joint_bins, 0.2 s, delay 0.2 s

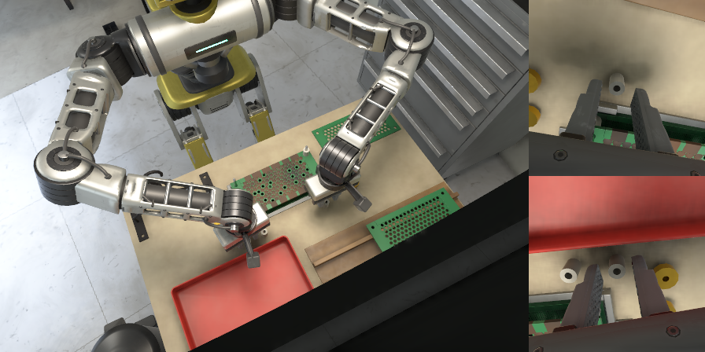R joints 104 25 -117 92 102 -69 56, 464 -100 27, 0 0 -100, 12 -99 0, 30. L joints 91 32 -97 95 91 -83 63, 463 116 40, 0 0 -100, 0 -100 0, 30. Torso joints 349. Base. Camera 705 -120 850, -41 14 -90, 43 90 -5

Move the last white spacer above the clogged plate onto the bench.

140 140 131 144 133 120 70 69 142 133 130 140 141 121 135 69 127 128 128 128
